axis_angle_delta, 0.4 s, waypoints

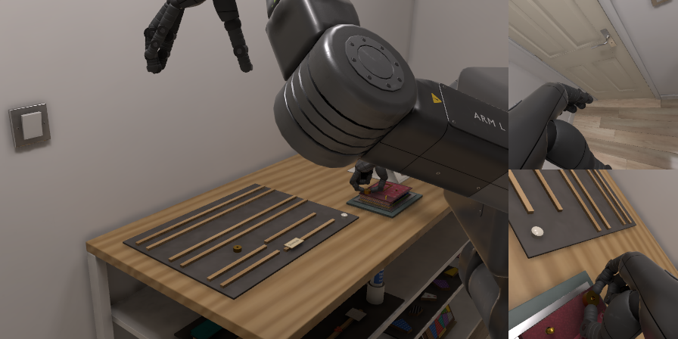R 129 -679 36, 1 0 -100, 100 -8 1, 6, tips 17 32 107, 18 62 109, 6 44 69, -10 41 62, -21 40 56. L 465 81 531, 0 0 -100, -100 0 0, 96, tips 15 12 123, 21 -106 124, 4 -106 125, -13 -107 122, -28 -104 102. Base. Camera 331 787 646, 8 -93 -35, -100 -9 0

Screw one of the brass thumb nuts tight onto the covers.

right position: 0.1 0.1 0.0; rotation: -0.17 0.98 0.02 0.1; gripper: 1.1; thumb: -0.1 -0.3 -0.1; index: 0.2 0.4 -0.1; middle: 0.0 0.0 0.0; ring: 0.0 0.0 -0.2; little: 0.0 0.0 -0.1
left position: 0.0 0.1 0.0
base: 0.0 0.0 0.0
